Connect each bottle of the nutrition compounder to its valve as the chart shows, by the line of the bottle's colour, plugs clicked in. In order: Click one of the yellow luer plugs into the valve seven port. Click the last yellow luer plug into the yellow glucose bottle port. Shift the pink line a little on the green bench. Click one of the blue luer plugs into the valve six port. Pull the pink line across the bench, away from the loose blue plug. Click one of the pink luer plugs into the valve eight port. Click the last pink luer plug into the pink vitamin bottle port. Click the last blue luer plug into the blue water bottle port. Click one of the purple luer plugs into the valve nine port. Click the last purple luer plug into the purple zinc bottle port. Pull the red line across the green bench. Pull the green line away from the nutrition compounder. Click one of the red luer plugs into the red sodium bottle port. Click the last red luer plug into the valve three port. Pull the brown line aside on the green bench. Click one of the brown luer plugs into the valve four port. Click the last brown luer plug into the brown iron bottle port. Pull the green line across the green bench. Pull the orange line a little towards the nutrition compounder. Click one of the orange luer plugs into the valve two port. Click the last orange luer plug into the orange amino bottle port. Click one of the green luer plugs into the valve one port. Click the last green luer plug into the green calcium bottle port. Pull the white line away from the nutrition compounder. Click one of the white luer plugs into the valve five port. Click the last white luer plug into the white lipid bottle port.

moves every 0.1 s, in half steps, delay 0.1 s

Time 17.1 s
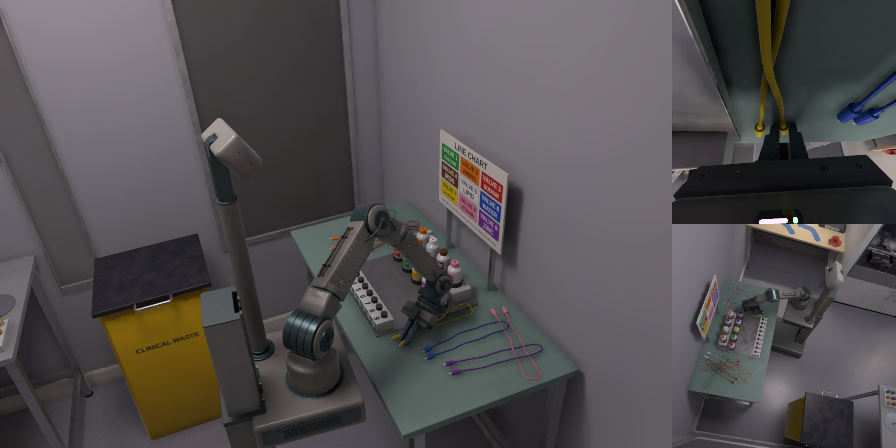C532 R527824575444571457561501421013e506713590

hold
hold
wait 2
R502490496505500494500
R504476497512498488500
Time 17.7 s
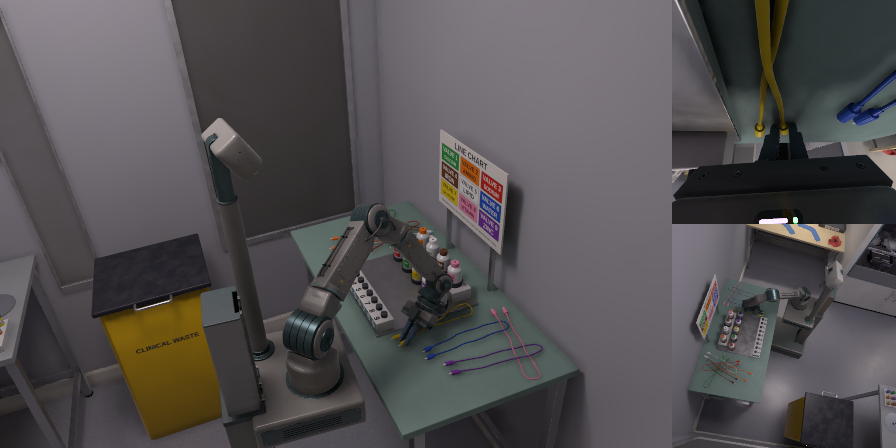C532 R527824575444571457561501421013e506713590

R503462499520498483500
R504460500526496479500
R508464502529496476500
R510468503530496475500
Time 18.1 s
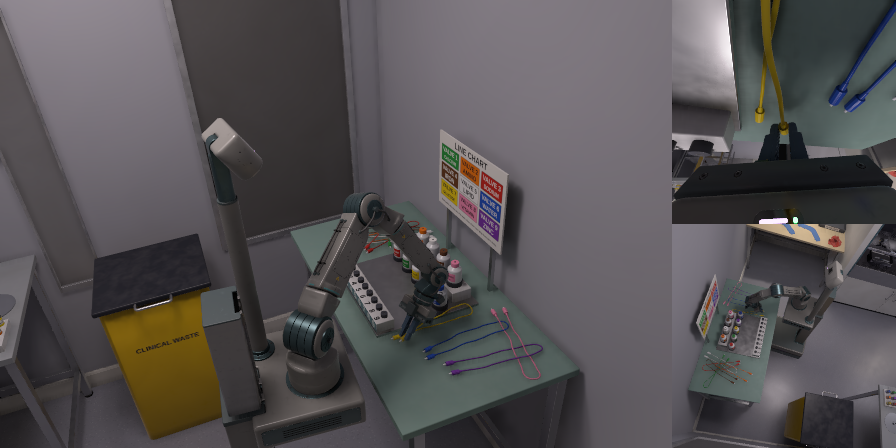C532 R529816575457585470563505423013e500696582

R513472504530496475500
R515476505528496474500
R517482506528496476500
R518486509529494476500
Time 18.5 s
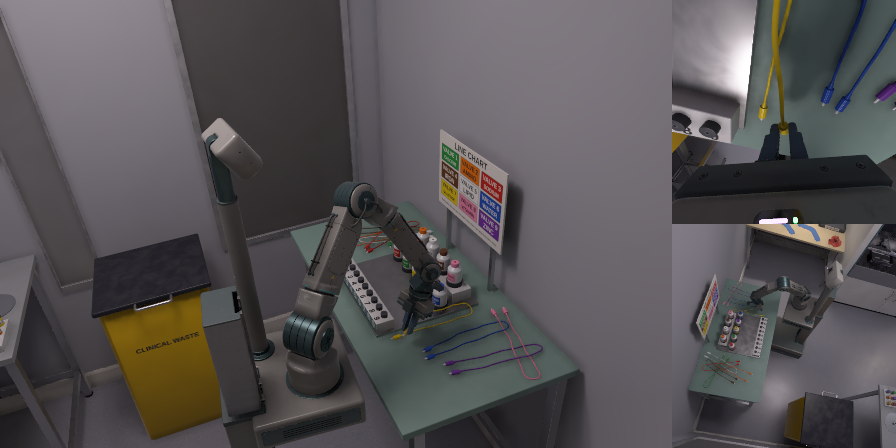C532 R531812576472595486566508426013e496686574

R520488514530494475500e492460452
R521490517530496475500e495466451
R520492523530496475500e502472450
R518494531530494475500
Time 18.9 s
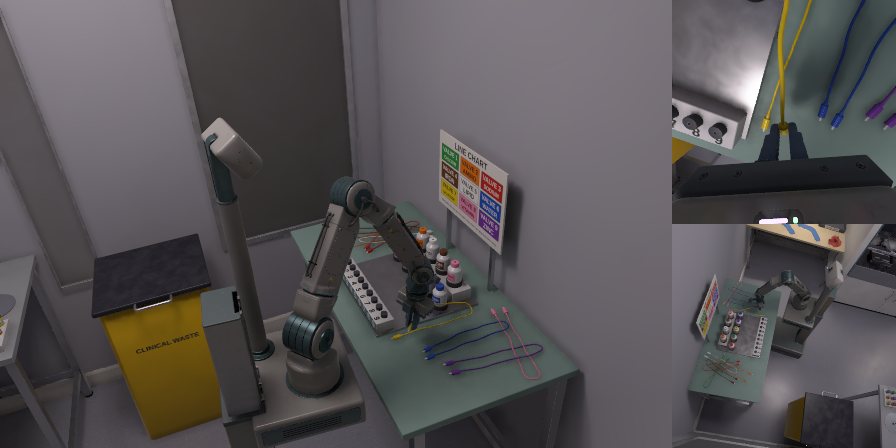C532 R535809579490599506571511430013e495678564

R512490548528496474500
R500484564527498473500
R477474578522502473500
R457466584518506473500
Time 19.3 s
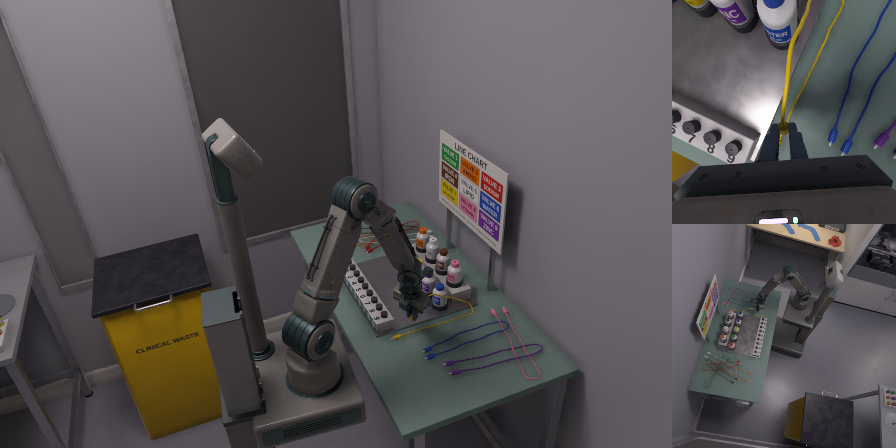C532 R537807590508596525575510434013e496673554

R442460578515510474500
R434458570515512474500
R432456562517516475500
R428458561519516474500
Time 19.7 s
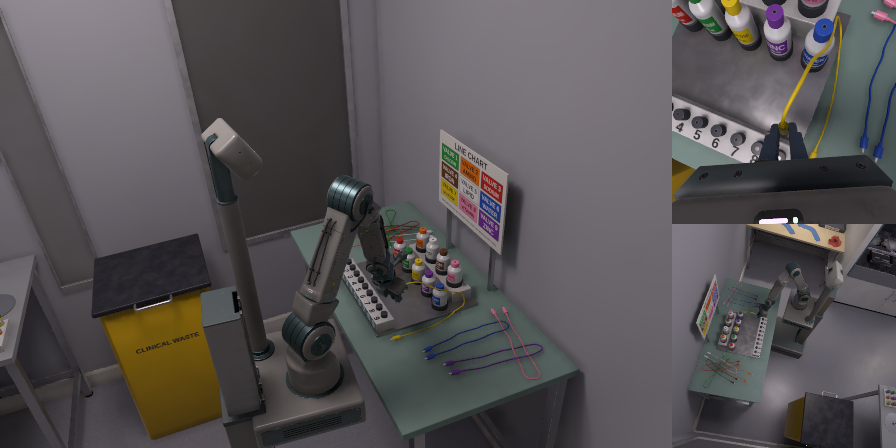C532 R523798607531589534569504428013e493668546

R429468554519516471500
R437480543519516471500
R452502530518516473500
R465522521516514477500
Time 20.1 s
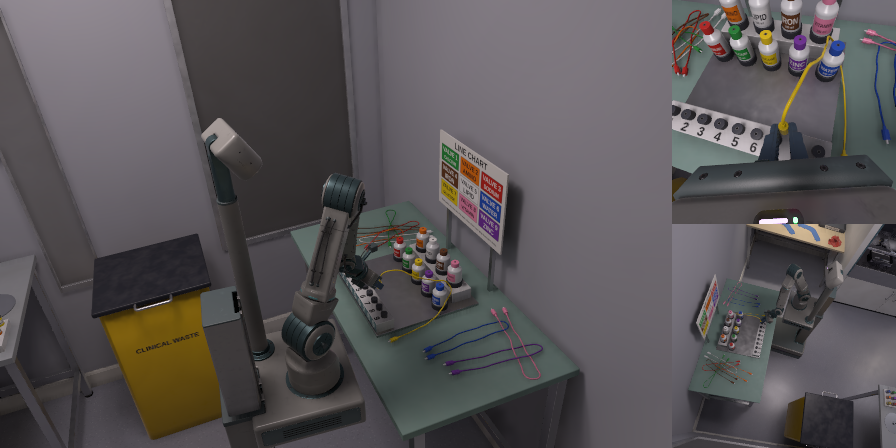C532 R511793615549577540562501421013e489669551

R481536511509508487500
R492538503503502495500
R499526497
hold
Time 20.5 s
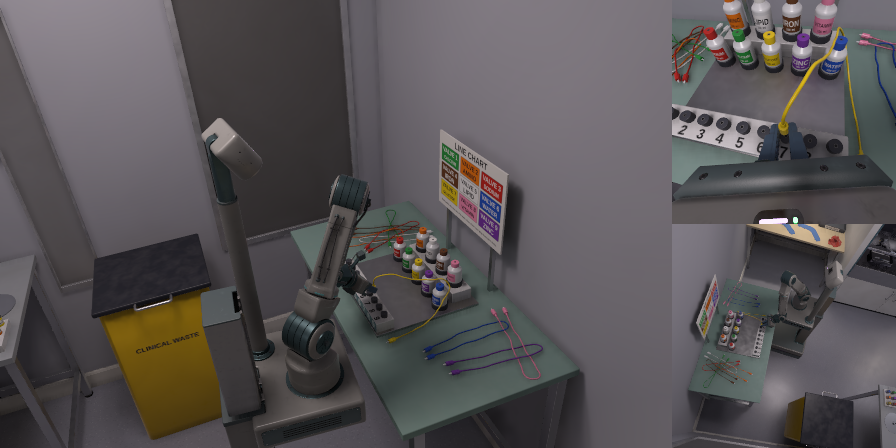C532 R507800617558571541558500418013e493677564

hold
hold
hold
hold
hold
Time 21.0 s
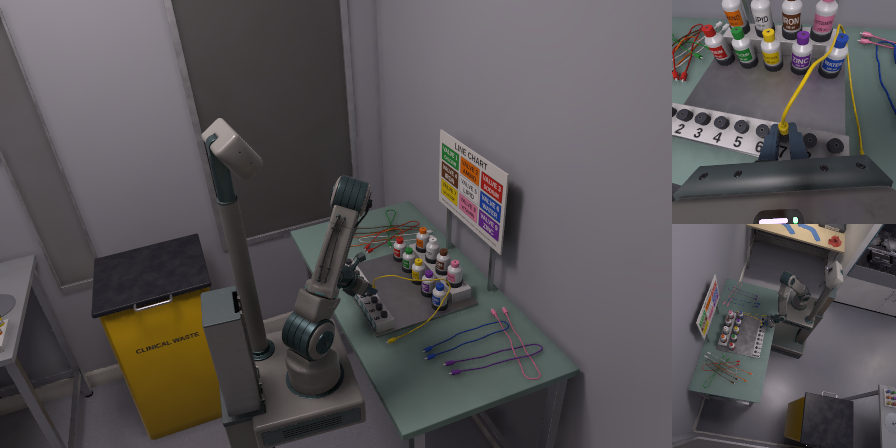C532 R507801617558571541558500418013e493678566

hold
R500506500
R500512500
R500516500
R500516500
R498518499
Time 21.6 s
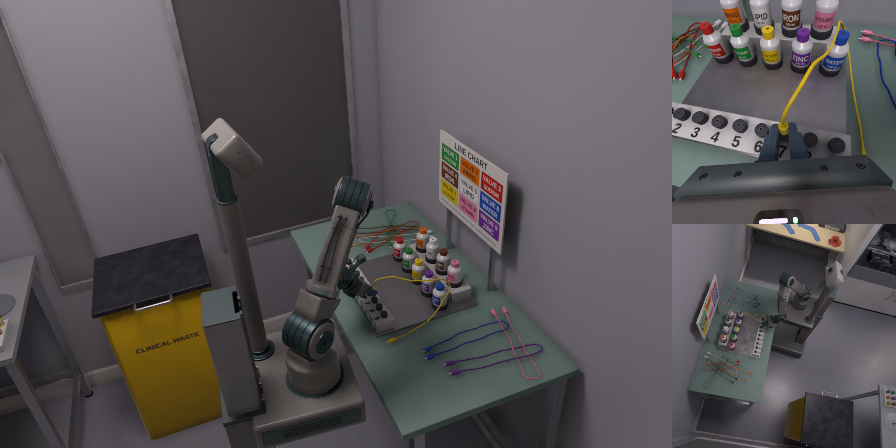C532 R507803617558571541558500418013e495680567

R498518499
R500514500
hold
hold
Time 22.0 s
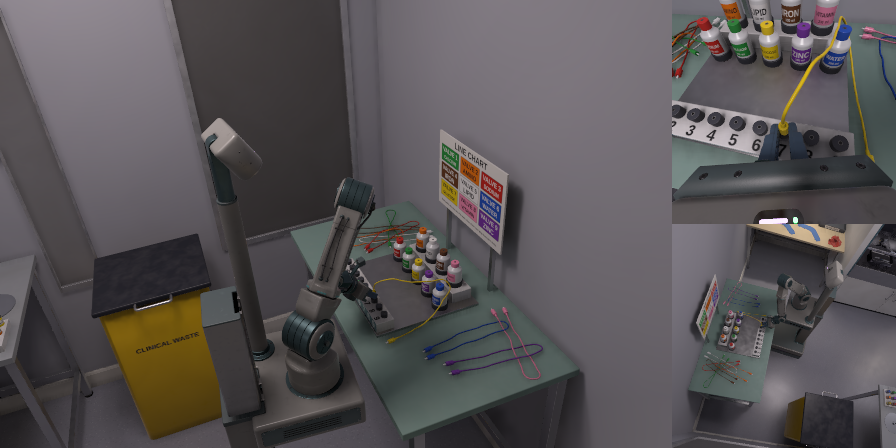C532 R507805617558570541558500418013e496683570

R500506500499500502500
R500508500
R500516500
R500524500
R500524500
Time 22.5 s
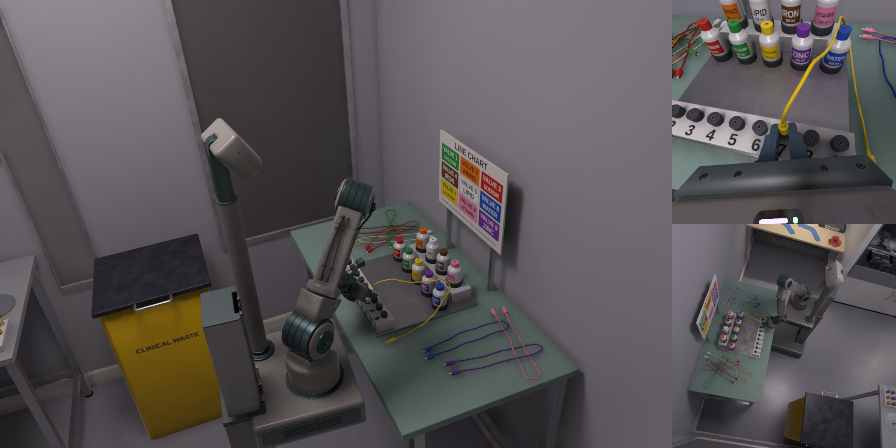C532 R507806617559569541558500418013e496683571

hold
hold
R500508500
R500500500
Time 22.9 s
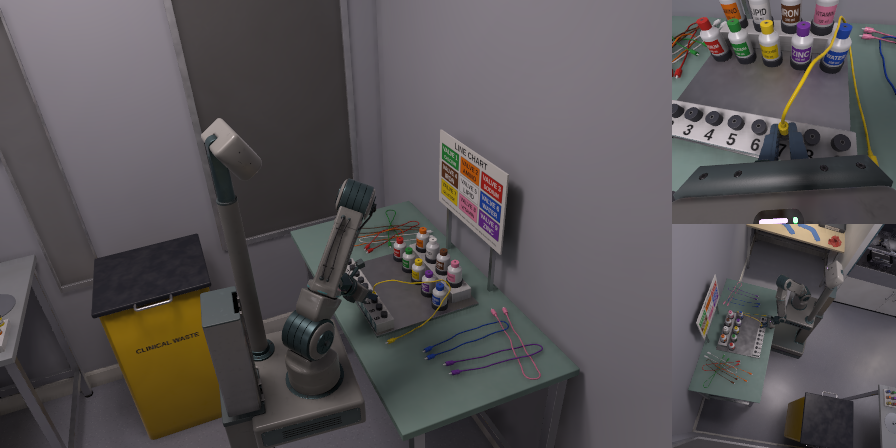C532 R507807617559569542557500418013e497685572

R500498500
hold
hold
R500498500500500500516
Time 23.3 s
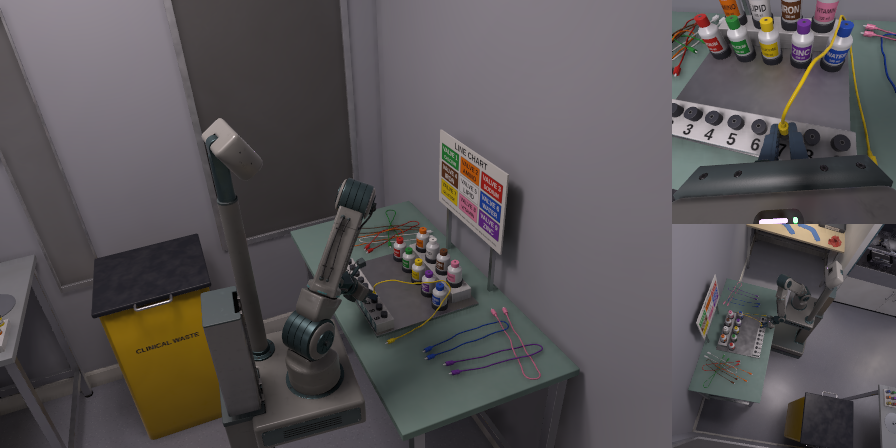C532 R507807617558571541558500418013e496683571

hold
hold
R495494496
R487484489
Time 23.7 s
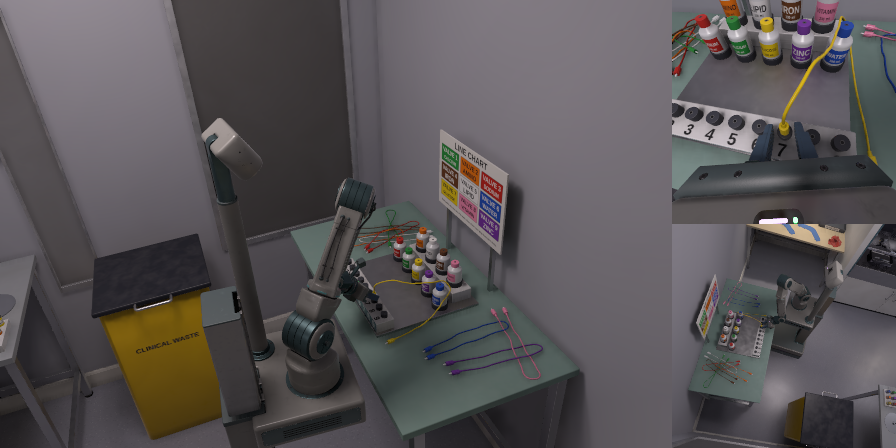C532 R507806617558571541558500418029e496683571

R476470481
R466458474500500500497
R469462478496506505500
R482476487489514513500
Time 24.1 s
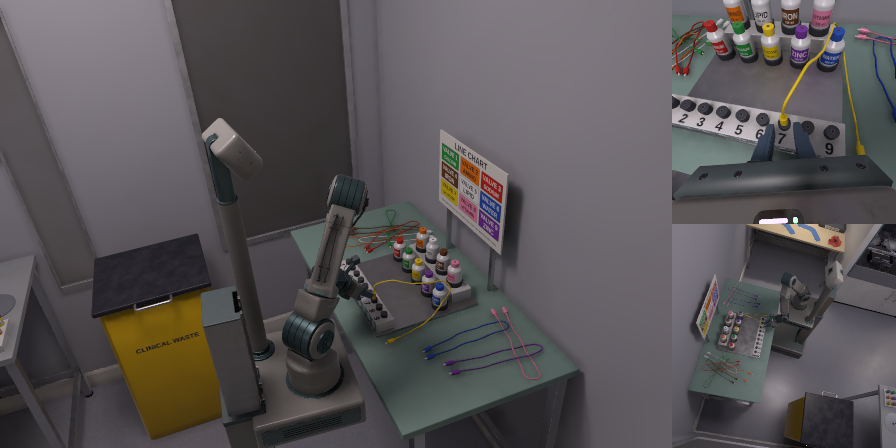C532 R501800613558571541557500418026e491678566

R488490497485522522500
R491496500485526526500
R486498502489526528500
R486500502490524529500
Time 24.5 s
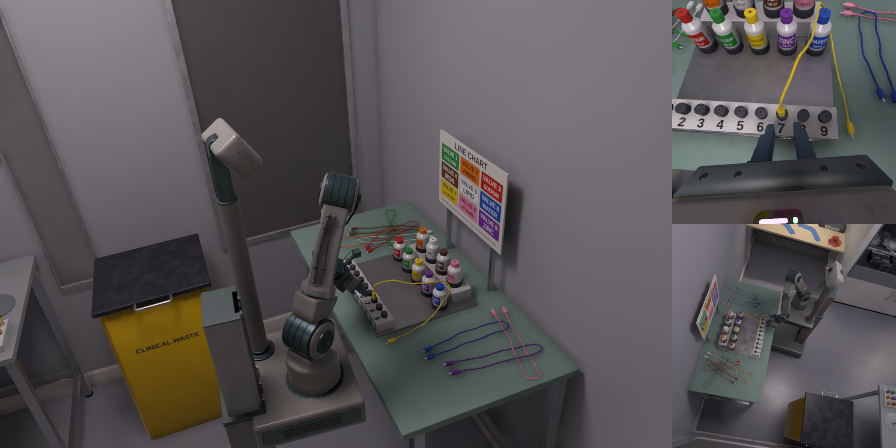C532 R499797612551582525544500410026e486672560

R484500501494522530500
R482502500498522532500
R480504499501520534500
R480504499506516534500
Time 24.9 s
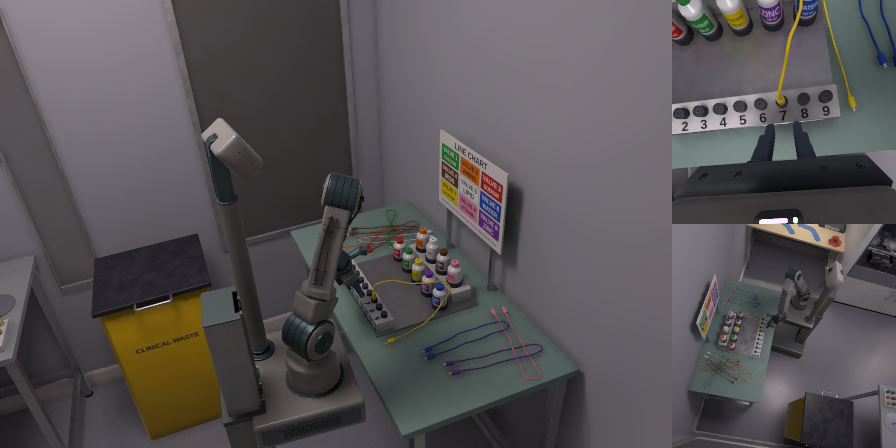C532 R495797613535593515529505404026e488671556

R484502497509508536500
R487500491513502537500
R492500485513496537500
R498498481511490537500
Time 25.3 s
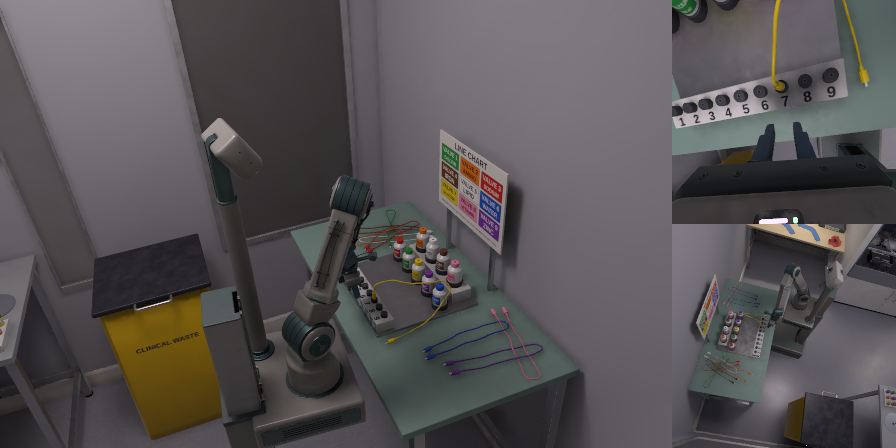C532 R492798612511597521521518404026e494670549

R507496477507486535500
R519492471501484534500
R527490467497482534500
R533490465492480534500
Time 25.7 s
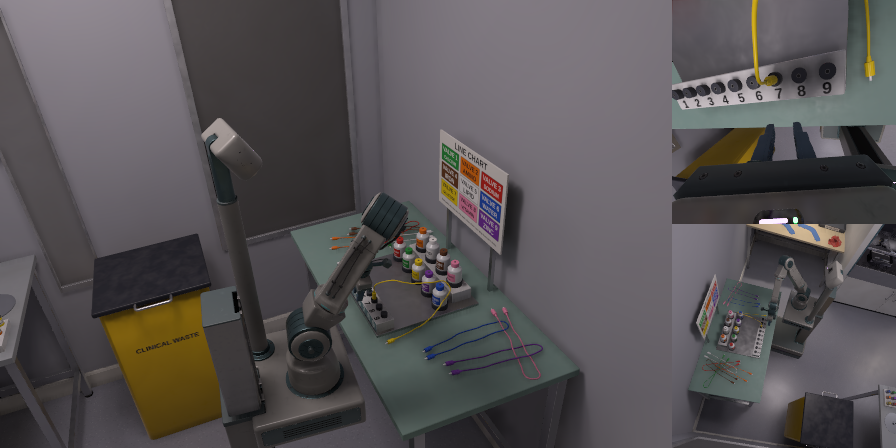C532 R494797606485596524525527407026e514677534

R539492461487482531500
R544494461481484531500
R550498462477486529500
R555502460474488530500
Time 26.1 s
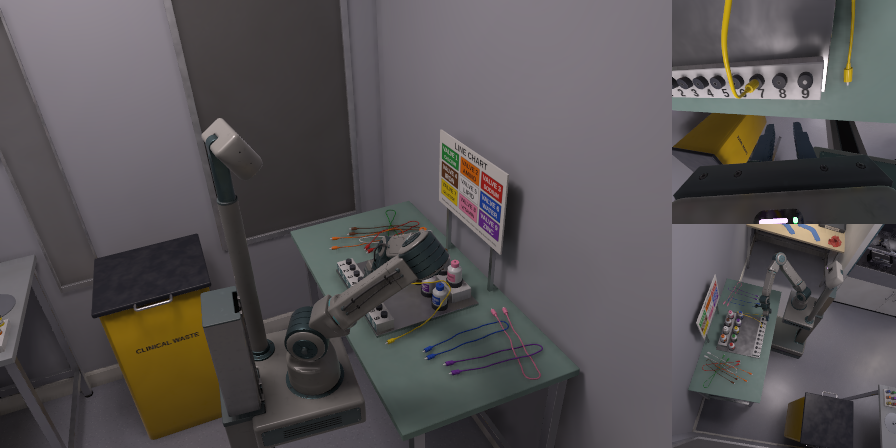C532 R504795597459591509530523408026e538700516

R558508459473490527500
R560512460472490526500e530554510
R563518462470492525500
R569526463468494524500
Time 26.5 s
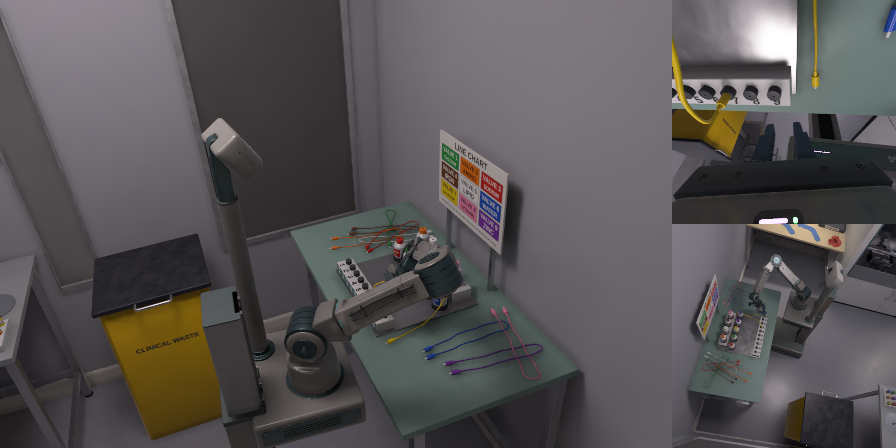C532 R515796590444582492533513406026e544709515

R566542465471496519500
R553556475478496514500
R532558485486498506500
R514548494
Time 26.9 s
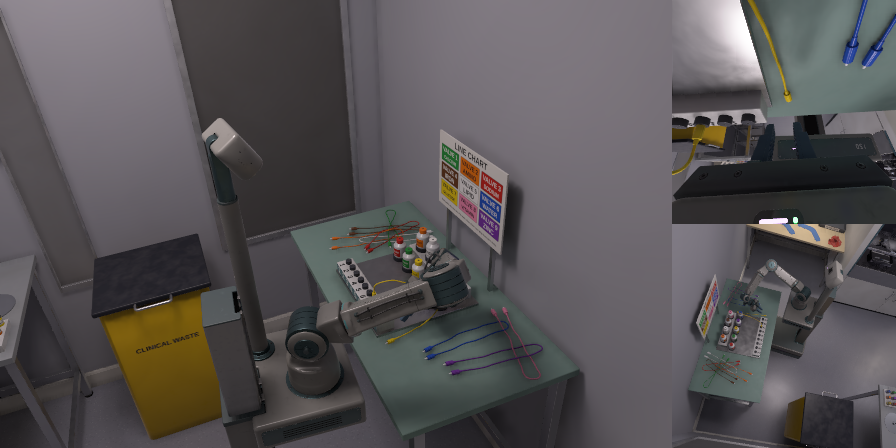C532 R527805583434571477534502406026e549722520

R504534497
R498524499
R499514502
R500504500500500500500
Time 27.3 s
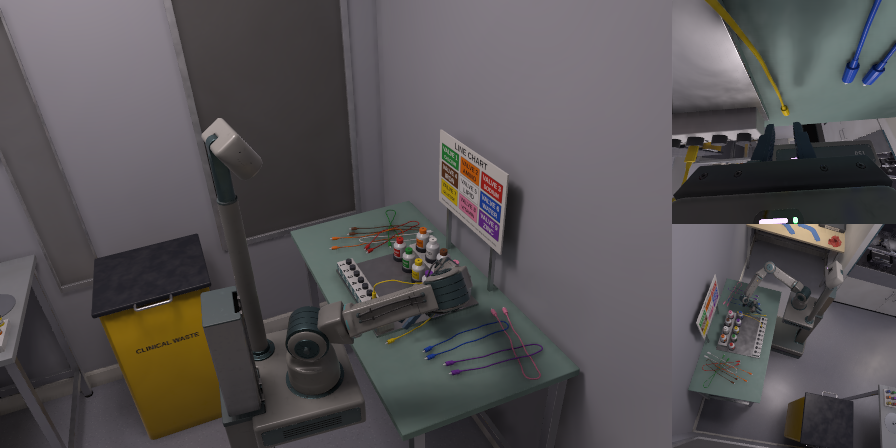C532 R528812583434571476534500406026e551728522

R500500500
hold
hold
R491508496500496500500
R477522489500490500500
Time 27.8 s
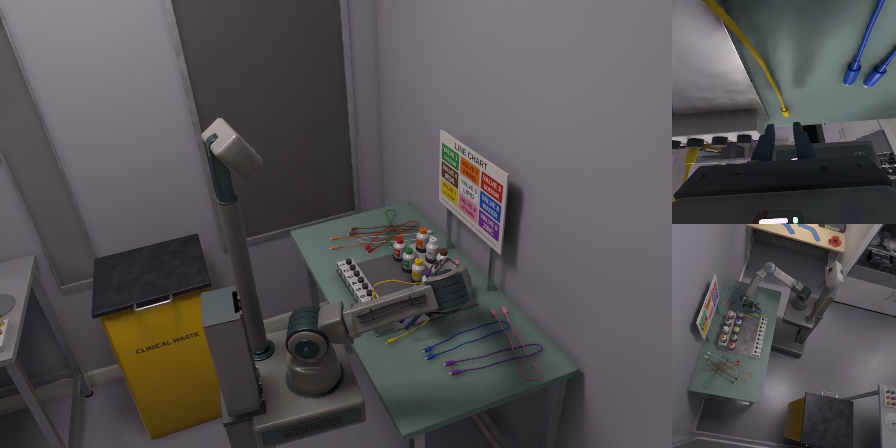C532 R528812583433571476534500406026e551728522

R466530483500484500500
R464530482500484500500
R468528484500486500500
R473524487500490500500
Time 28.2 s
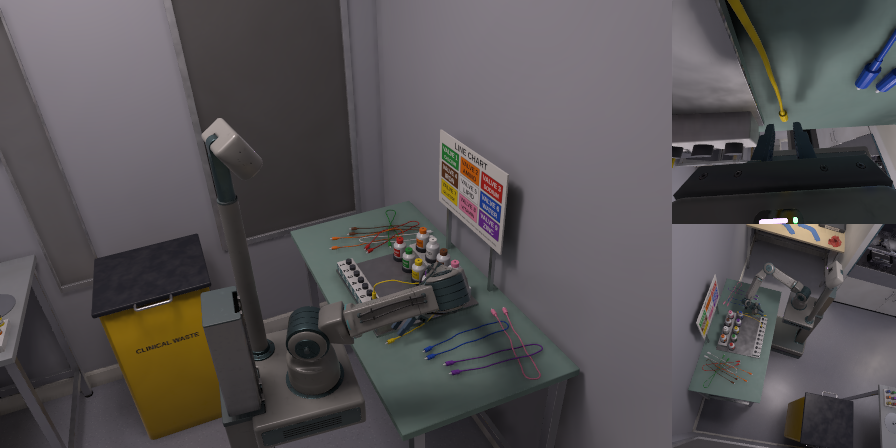C532 R521818580436571469544500410026e552731524

R482522491
R489522495
R496520498
R500516500500500500490e500504509
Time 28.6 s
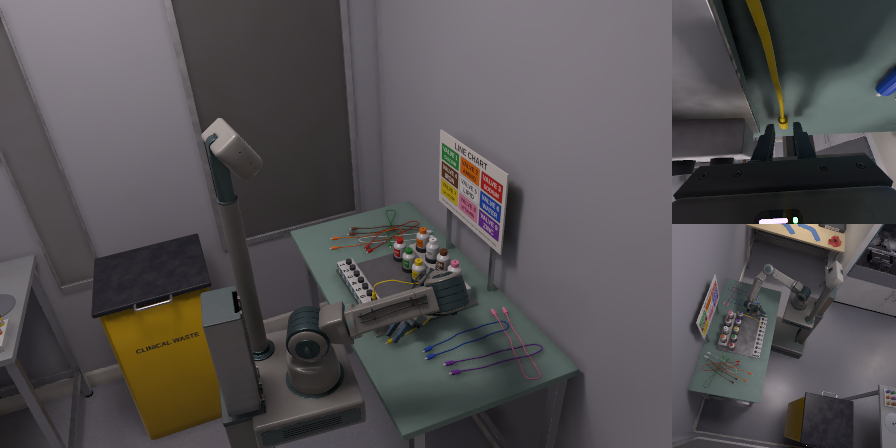C532 R518823578437571467547500412026e552733525

R500510500
hold
hold
R500504500500500500484
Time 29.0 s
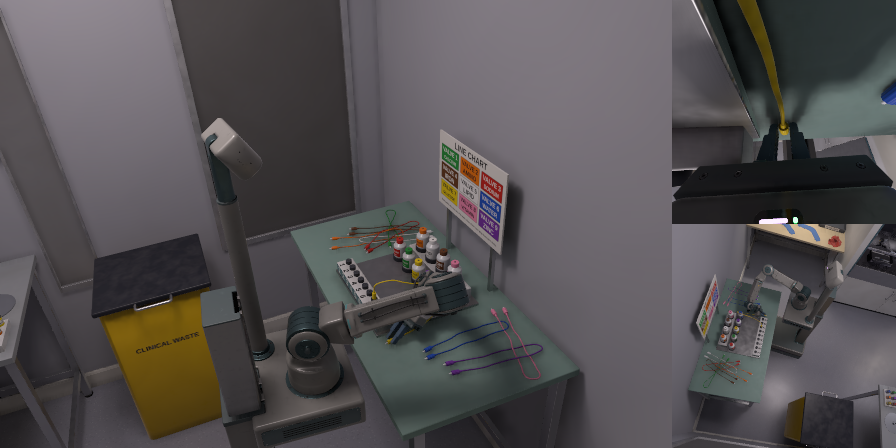C532 R518824578437570467547500412016e552733526

R500502500
hold
hold
R501478498504500495500
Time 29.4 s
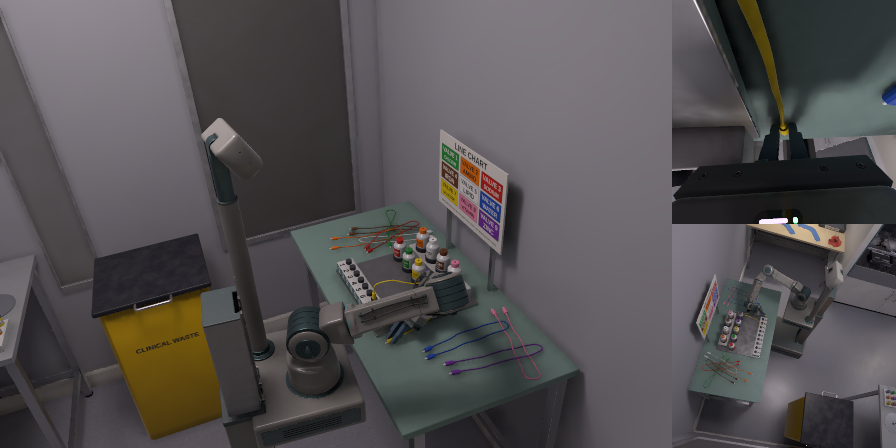C532 R517824578437570467547500412013e552733526

R502452501511502492500
R504424506520504486500
R505410513526506479500
R509414522528508474500
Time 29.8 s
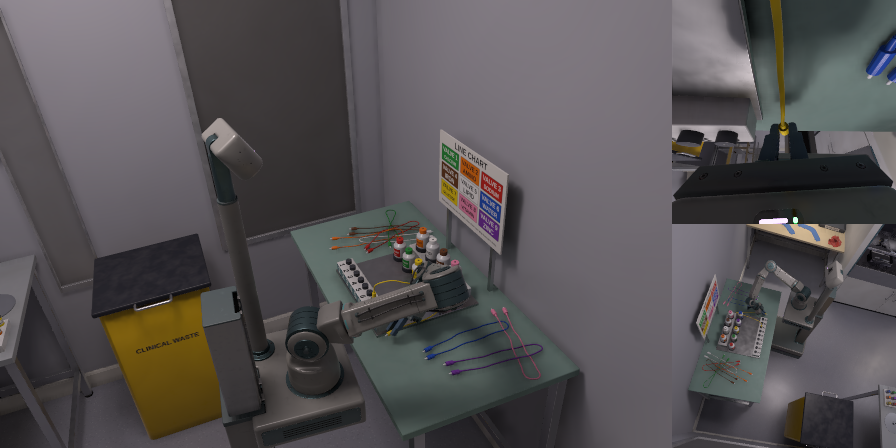C532 R518811580444580478545507411013e548720517

R513428533525508472500
R522444546524508469500
R527454558521508466500
R529464568518506464500
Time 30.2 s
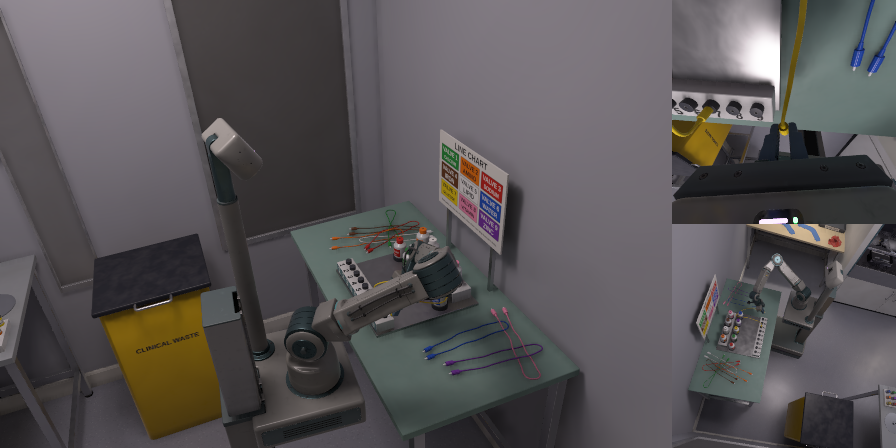C532 R522799587460591493543512410013e543708513

R532470576516506463500e463442544
R536474585513506460500e463446558
R539474588511504459500e463454567
R542474592511502459500e462464573
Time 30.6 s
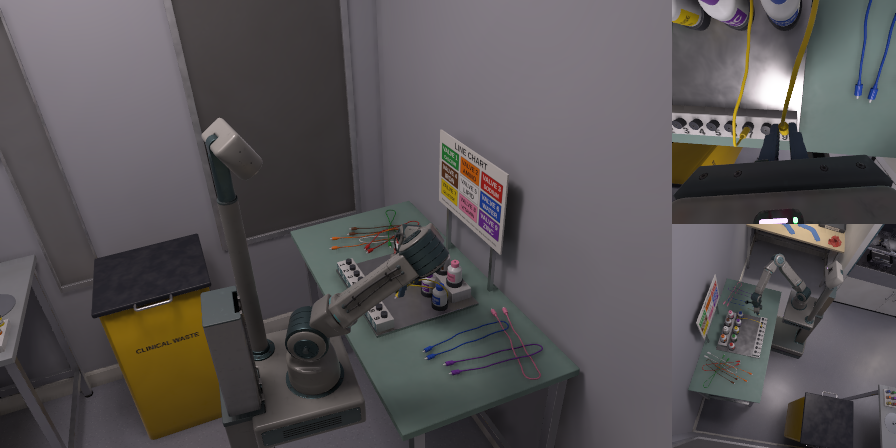C532 R529793603486599504542509410013e536696521

R545474595510502461500e460470576
R544472597509504460500e460476581
R543472599509504458500
R543472599509502458500
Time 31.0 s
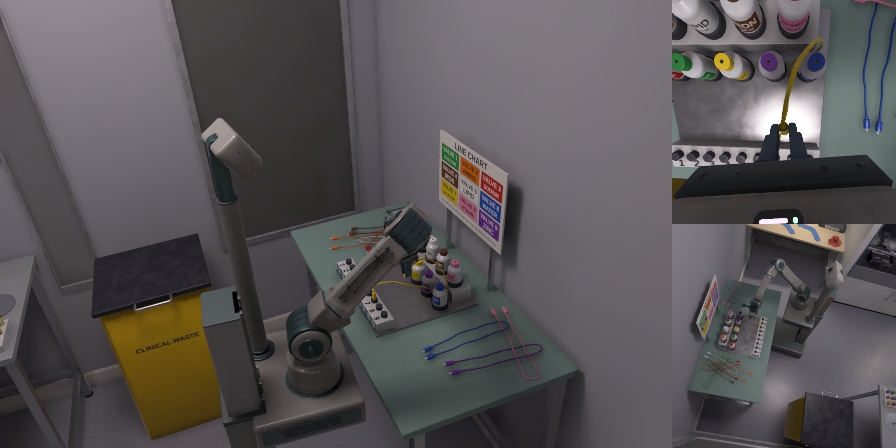C532 R538787623515598510542503409013e528690537

R542470596509502458500
R538472590511502459500
R535476584513502460500
R531484573515504461500
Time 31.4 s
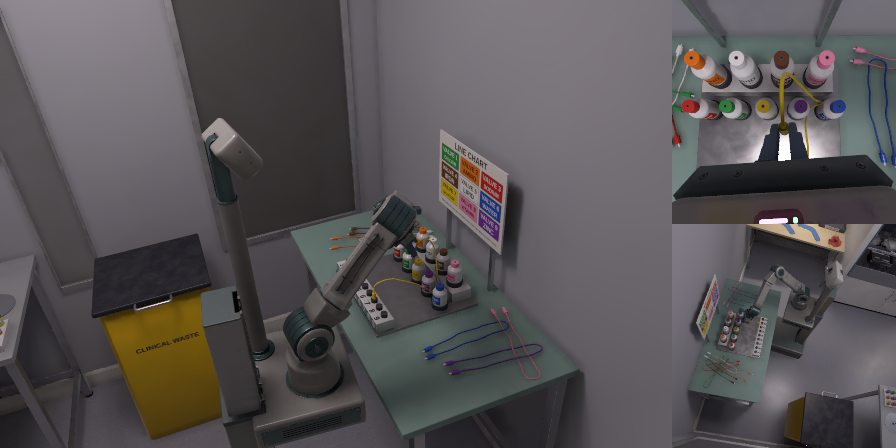C532 R546781642542589516540497409013e521689553

R526498562518506462500
R517526542519508467500
R508548524515506474500
R505556509509504487500
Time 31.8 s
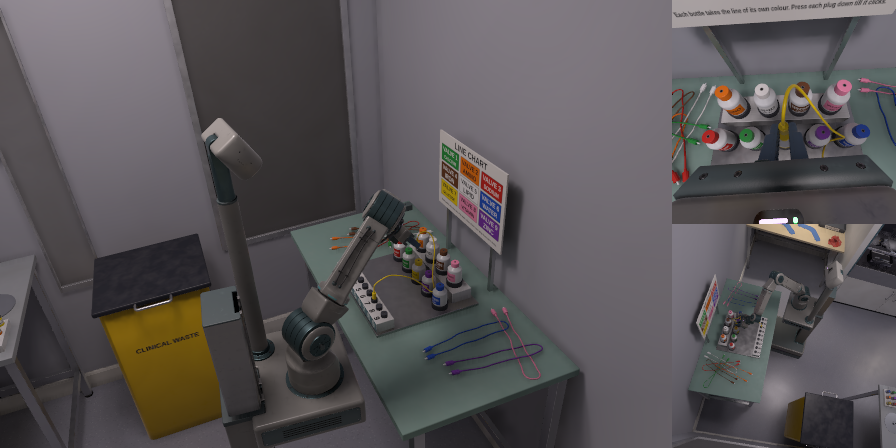C532 R550783654563574523536499407013e515692564

R502548501
R502528496
hold
hold
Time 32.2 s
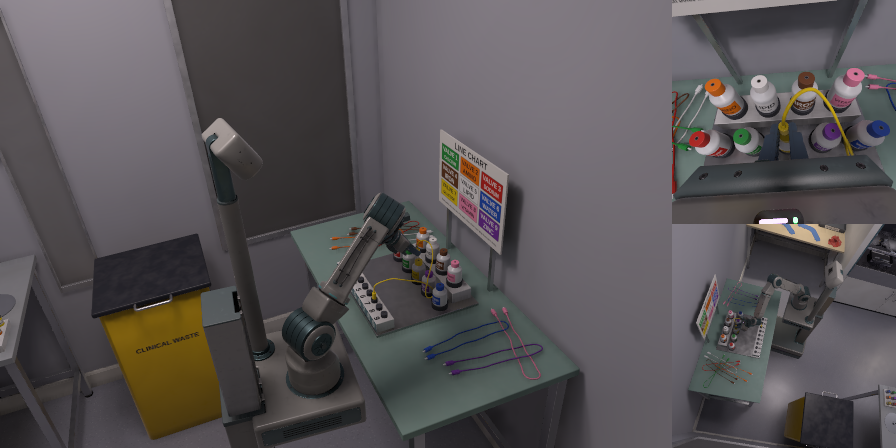C532 R550791654566571525535500406013e515696570

hold
hold
hold
R500500500501500498500
hold
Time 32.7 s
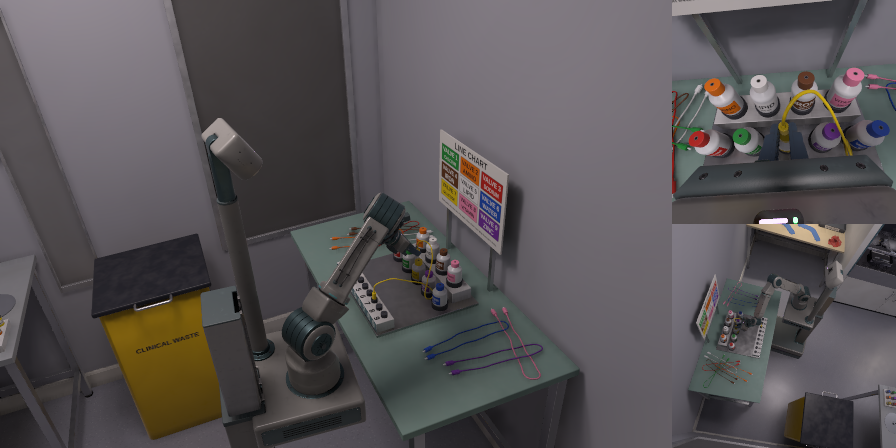C532 R550791654566571524535500406013e515697570

hold
hold
R503506499
R505512498
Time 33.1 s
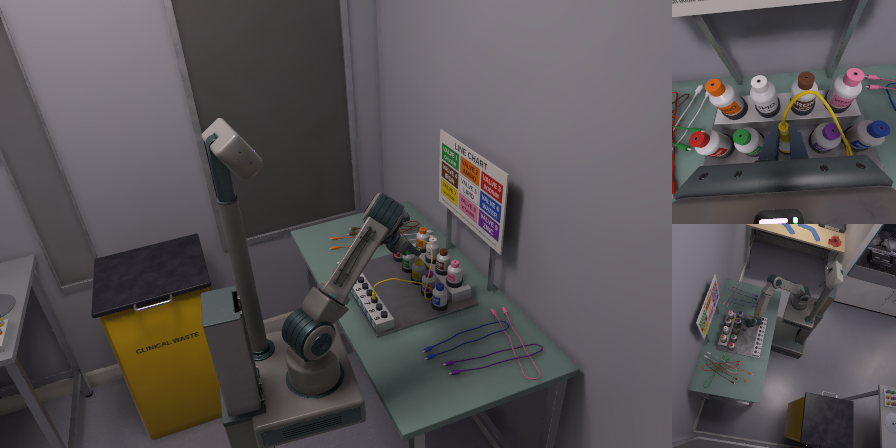C532 R550791654567570525535500406013e515697570

R504514500
R503514499
R500518500
R500522500
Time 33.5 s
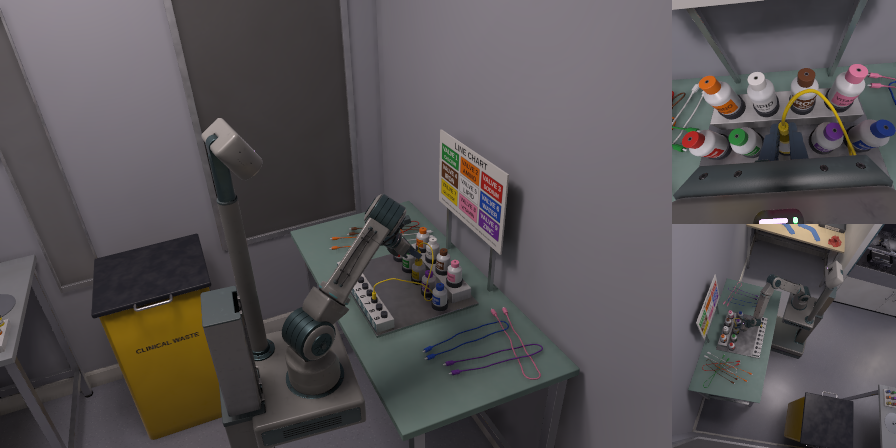C532 R551794654567570525535500406013e516698571

R500516500
R500514500
hold
hold
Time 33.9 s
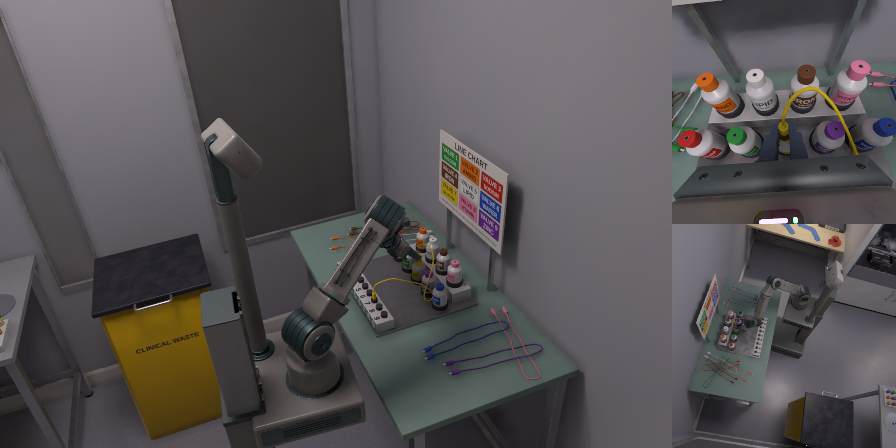C532 R551795654567570525535500406013e516699572

R500520500e511514501
R500528500
R500528500
hold
hold
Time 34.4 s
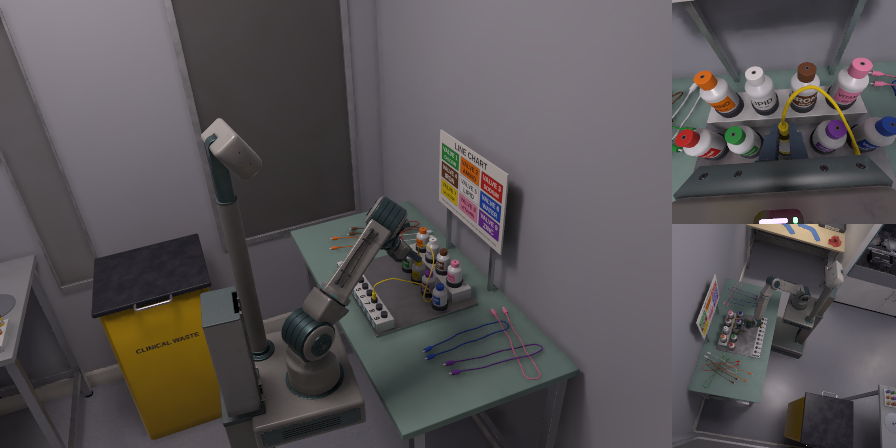C532 R551797654568569525535500406013e517701572

R498508499
R498500499
R498496499
hold
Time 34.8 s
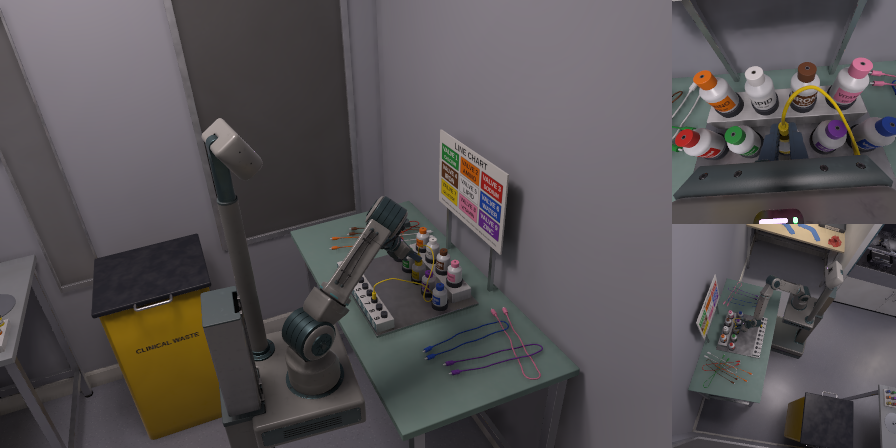C532 R551797654567570525535500406013e517700572

hold
R498496499500500500515
hold
hold
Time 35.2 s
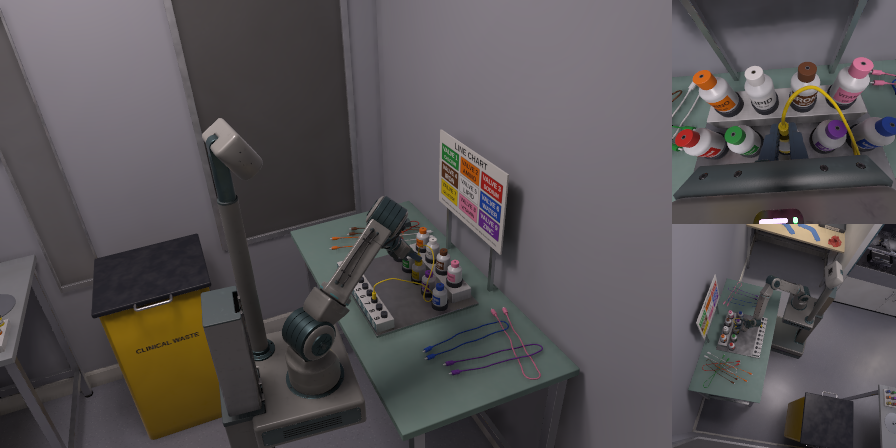C532 R551796654567570525535500406017e517700571

hold
R496496498
R487486494
R474472489
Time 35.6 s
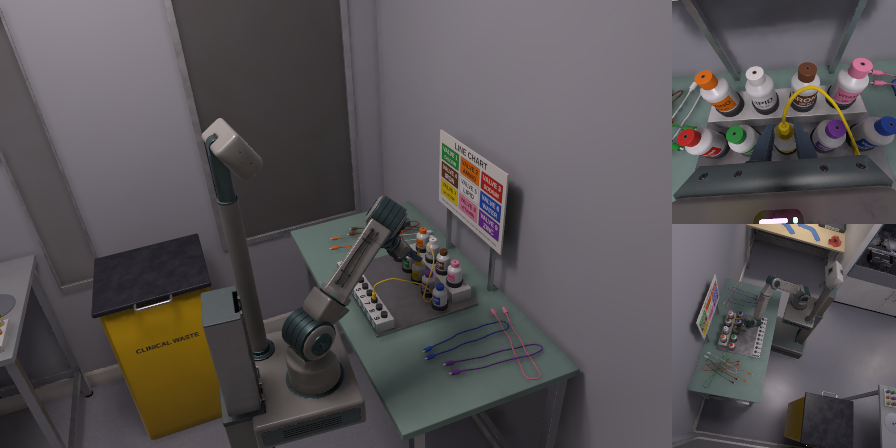C532 R551796654567570525535500406028e517700571

R461460483
R460442481504498500489
R468424473514496498500
R485410466524492496500
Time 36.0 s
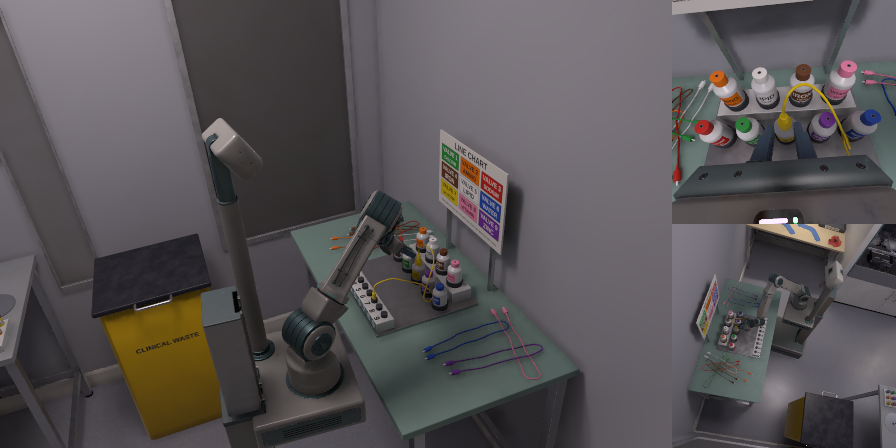C532 R543786651566570527536502407017e511688565

R498404459530488497500e472422406
R512408448530486502500e472426393
R526418442529484505500e467434386
R541438435523482511500
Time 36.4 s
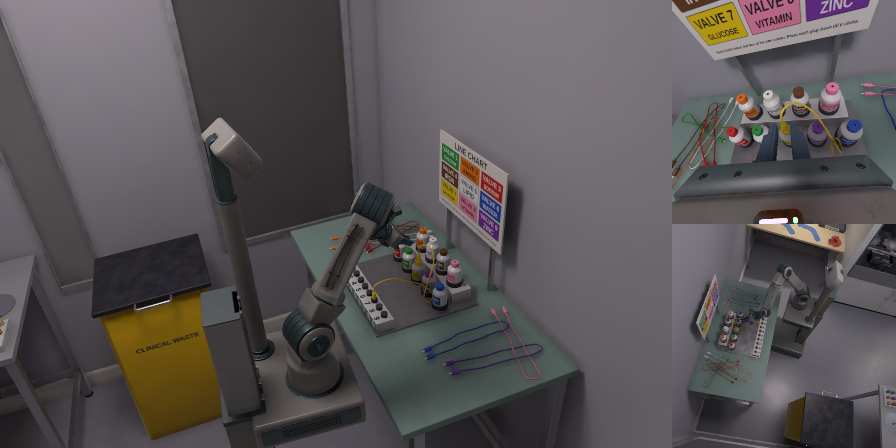C532 R543769643565562544542518411017e506676549

R556460432518480518500
R567484431510480520500
R574506431503482521500
R578524436496484522500
